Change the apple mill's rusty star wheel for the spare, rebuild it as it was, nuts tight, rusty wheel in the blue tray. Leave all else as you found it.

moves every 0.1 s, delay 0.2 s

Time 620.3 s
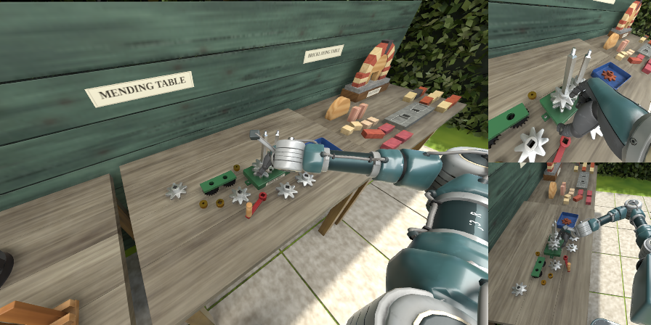C543 R512614366461590520545500589043t515507624i515586625m507544574r490540566l478539559e595561307 E477542

R444505489500496501500
R444506490500496501500
R444508491500497500500
R444509492500497500500e444473527
R445511494e442468524
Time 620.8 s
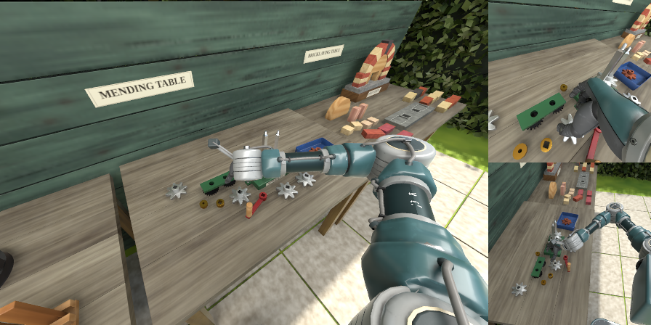C543 R484616360459590517539500592043t515507624i515586625m507544574r490540566l478539559e573566323 E477542

R446510498501498500500
R446516497500497500500
R446515501e451513507
R448518502500498501500e449513503
R450519504500498501500e452514500
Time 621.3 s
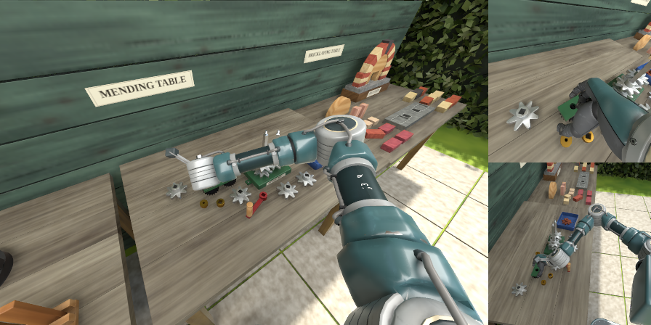C543 R456623359459590515535500594042t515507624i515586625m507544574r490540566l478539559e544561331 E477542

R455520506e459513498
R466516506501499500500
R477510505501499500500
R489505502
hold
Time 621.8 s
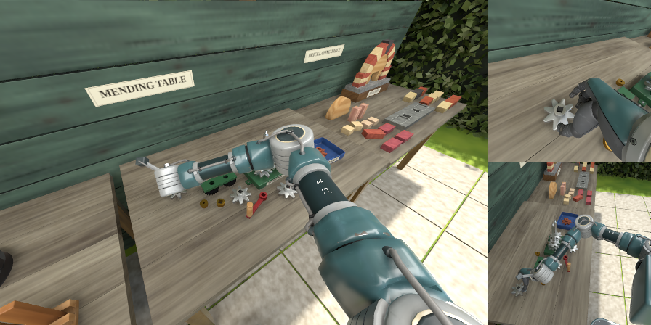C543 R434631362458590515532500595042t515507624i515586625m507544574r490540566l478539559e525566330 E477542

hold
hold
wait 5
R501500499
hold
hold
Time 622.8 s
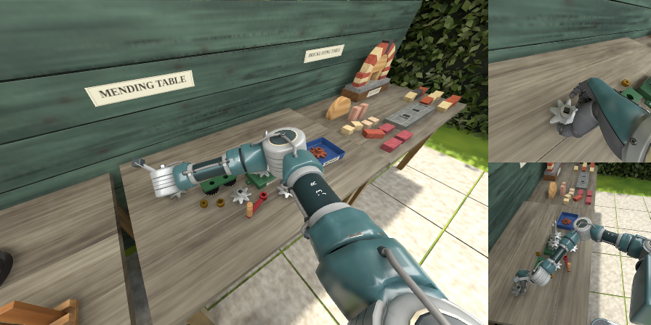C543 R433633362458589515532499595042t515507624i515586625m507544574r490540566l478539559e524567330 E477542

hold
R500509499t500503500i500497500
R501516500t500509500i500492500
R501514499500499500500t500513500i500488500
R500505499t500511500i500488500
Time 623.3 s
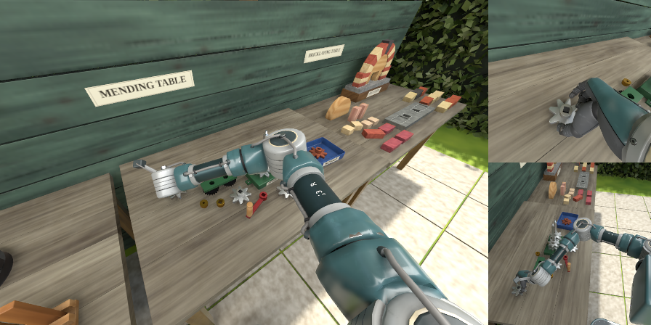C543 R433636363458590515532500595038t515510624i515583625m507544574r490540566l478539559e524569330 E477542

Rt500509500i500488500
Rt500508500i501488500
Rt500508500i500495500
Rt500509500i500499499
Rt501506499i502489497r500500499
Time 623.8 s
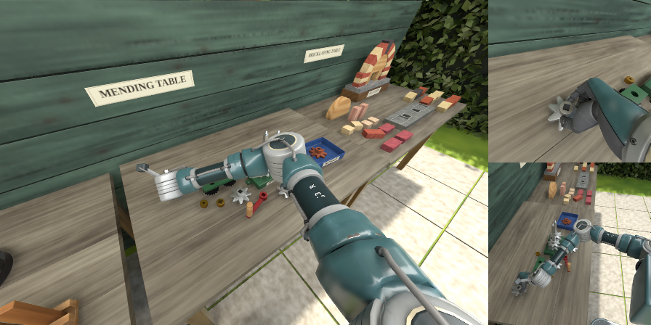C543 R433638363458589514531500595015t515525624i515567626m507544574r490540566l478539559e525570330 E477542

Rt502520493i504474490m500500497r500500497l501501498
Rt504532486i507462482
Rt504534485i507463482m500500497r500500497l501501497
Rt504536485i507463483m500500497r500500497
Rm500500497r500500497l500500498
